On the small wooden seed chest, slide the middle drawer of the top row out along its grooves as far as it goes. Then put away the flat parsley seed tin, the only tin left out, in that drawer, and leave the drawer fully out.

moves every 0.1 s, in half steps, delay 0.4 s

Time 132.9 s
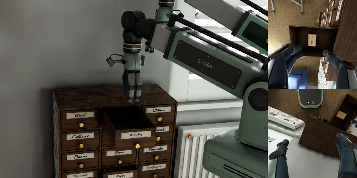C518 R530563574500600500427500432126t500425646i512574647m488574647e550512564 L500596523500600500471500596057t500538646i512464647m488464647e519541508

hold
hold
hold
hold
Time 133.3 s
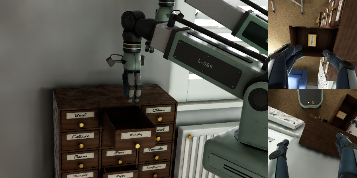C518 R530563574500600500427500432126t500425646i512574647m488574647e550512564 L500596523500600500471500596057t500538646i512464647m488464647e519541508

hold
hold
hold
hold
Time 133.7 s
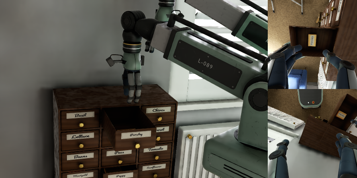C518 R530563574500600500427500432126t500425646i512574647m488574647e550512564 L500596523500600500471500596057t500538646i512464647m488464647e519541508

done
